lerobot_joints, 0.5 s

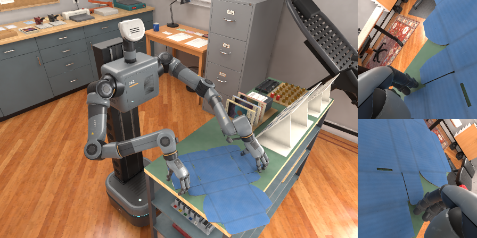R joints 27 39 -30 110 23 -92 31, 583 -222 885, -12 -24 -96, 99 9 -14, 68, tips 17 4 124, 27 88 125, 6 89 125, -16 89 121. L joints 67 25 -59 54 42 -67 33, 764 137 882, -9 24 -97, -99 11 12, 96, tips 17 13 122, 29 -107 123, 6 -107 125, -18 -107 121. Torso joints 621. Base. Camera 1071 -770 1786, -53 61 -59, 75 67 1
{"right_j1.pos": 27.5, "right_j2.pos": 39.1, "right_j3.pos": -29.9, "right_j4.pos": 110.1, "right_j5.pos": 23.3, "right_j6.pos": -92.1, "right_j7.pos": 31.2, "right_grip.pos": 71, "right_thumb_x.pos": 17.0, "right_thumb_y.pos": 4.1, "right_thumb_z.pos": 123.9, "right_index_x.pos": 27.3, "right_index_y.pos": 88.1, "right_index_z.pos": 124.9, "right_middle_x.pos": 5.6, "right_middle_y.pos": 89.0, "right_middle_z.pos": 124.6, "right_ring_x.pos": -16.4, "right_ring_y.pos": 89.3, "right_ring_z.pos": 121.1, "left_j1.pos": 67.3, "left_j2.pos": 25.4, "left_j3.pos": -59.0, "left_j4.pos": 54.1, "left_j5.pos": 42.4, "left_j6.pos": -67.2, "left_j7.pos": 32.6, "left_grip.pos": 100, "left_thumb_x.pos": 16.9, "left_thumb_y.pos": 12.7, "left_thumb_z.pos": 121.9, "left_index_x.pos": 29.2, "left_index_y.pos": -106.9, "left_index_z.pos": 123.1, "left_middle_x.pos": 5.6, "left_middle_y.pos": -106.9, "left_middle_z.pos": 124.6, "left_ring_x.pos": -18.0, "left_ring_y.pos": -107.0, "left_ring_z.pos": 121.0, "t1.pos": 621.2, "forward.pos": 0.0, "left.pos": 0.0, "turn_left.pos": 0.0}

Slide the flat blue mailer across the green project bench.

{"right_j1.pos": 25.8, "right_j2.pos": 39.9, "right_j3.pos": -29.5, "right_j4.pos": 111.4, "right_j5.pos": 23.6, "right_j6.pos": -91.7, "right_j7.pos": 30.7, "right_grip.pos": 71, "right_thumb_x.pos": 17.1, "right_thumb_y.pos": 4.1, "right_thumb_z.pos": 124.0, "right_index_x.pos": 27.2, "right_index_y.pos": 88.7, "right_index_z.pos": 124.5, "right_middle_x.pos": 5.6, "right_middle_y.pos": 88.6, "right_middle_z.pos": 124.6, "right_ring_x.pos": -16.7, "right_ring_y.pos": 89.1, "right_ring_z.pos": 121.1, "left_j1.pos": 65.0, "left_j2.pos": 28.8, "left_j3.pos": -59.8, "left_j4.pos": 62.3, "left_j5.pos": 41.6, "left_j6.pos": -69.7, "left_j7.pos": 36.3, "left_grip.pos": 100, "left_thumb_x.pos": 16.9, "left_thumb_y.pos": 12.6, "left_thumb_z.pos": 122.0, "left_index_x.pos": 29.1, "left_index_y.pos": -106.0, "left_index_z.pos": 123.5, "left_middle_x.pos": 5.6, "left_middle_y.pos": -106.9, "left_middle_z.pos": 124.6, "left_ring_x.pos": -18.0, "left_ring_y.pos": -107.0, "left_ring_z.pos": 121.0, "t1.pos": 622.0, "forward.pos": 0.0, "left.pos": 0.0, "turn_left.pos": 0.0}
